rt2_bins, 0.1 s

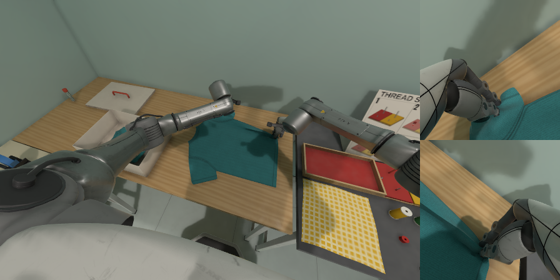R 728 -138 26, 1 0 -100, 100 0 1, 0, tips 17 43 135, 26 54 136, 9 57 136, -11 52 132. L 793 145 51, 1 0 -100, -100 0 -1, 0, tips 18 -46 135, 26 -56 136, 3 -53 135, -11 -51 131. Base. Head 18 52. Camera 129 23 654, 58 19 -79, 31 -95 0

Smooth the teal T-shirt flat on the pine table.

0 126 128 130 128 125 128 255 128 128 128 128 128 128 128 128 128 128 128 128 121 128 135 128 125 128 255 128 128 128 128 128 128 128 128 128 128 128 128 128 128 128 128 128
